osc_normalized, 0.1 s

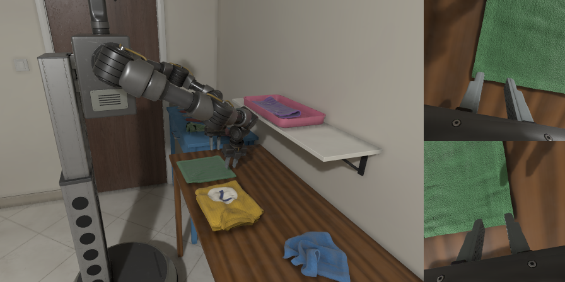R 571 -67 66, -6 26 -96, 100 -3 -7, 31. L 580 160 66, -7 -19 -98, -100 3 7, 31. Base. Camera 27 -1169 699, 35 86 -38, 93 -37 1

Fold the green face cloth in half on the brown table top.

[0.029, 0.003, -0.033, 0.006, 0.019, 0.003, 0.44, 0.029, -0.004, -0.031, 0.000, 0.000, 0.000, 0.44, 0.000, 0.000, 0.000]
